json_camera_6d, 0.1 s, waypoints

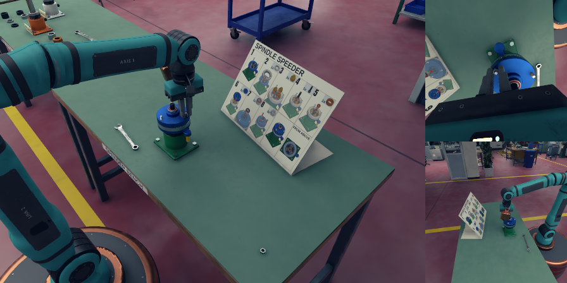R -86 -93 1066, 0 75 66, -86 34 -39, 12. Camera 789, -1 -75 -66
{"arm": {"position": [-0.086, -0.093, 1.066], "rotation": [0.517, 0.562, -0.646, -0.856, 0.341, -0.389], "gripper": 0.012}}

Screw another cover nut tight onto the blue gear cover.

{"arm": {"position": [-0.086, -0.094, 1.066], "rotation": [0.350, 0.621, -0.701, -0.937, 0.232, -0.262], "gripper": 0.000}}
